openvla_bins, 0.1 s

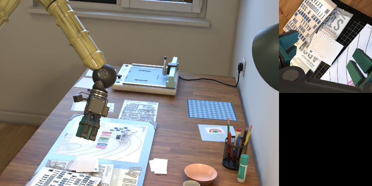R -190 159 1495, -28 95 -15, -27 8 96, 112. Camera 1544, 5 -93 -36

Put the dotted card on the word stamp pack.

128 128 129 129 101 130 255
